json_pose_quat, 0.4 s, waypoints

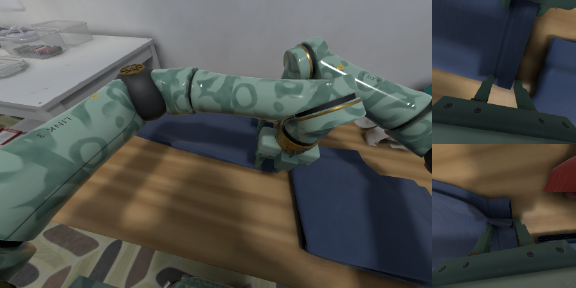R 622 -77 796, 1 11 -99, 4 -99 -10, 44. L 487 -76 796, 11 11 -99, -1 -99 -11, 44. Base. Head 12 50. Camera 262 16 1126, 63 13 -77, 21 -98 0
{"right": {"position": [0.622, -0.077, 0.796], "rotation": [0.053, -0.998, -0.021, -0.004], "gripper": 0.044}, "left": {"position": [0.487, -0.076, 0.796], "rotation": [0.054, -0.997, 0.006, -0.055], "gripper": 0.044}, "base": [0.000, 0.000, 0.000], "head": [0.208, 0.871]}

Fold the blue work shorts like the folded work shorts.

{"right": {"position": [0.622, -0.073, 0.795], "rotation": [0.060, -0.998, -0.021, -0.006], "gripper": 0.036}, "left": {"position": [0.487, -0.071, 0.795], "rotation": [0.061, -0.997, 0.006, -0.053], "gripper": 0.037}, "head": [0.206, 0.871]}
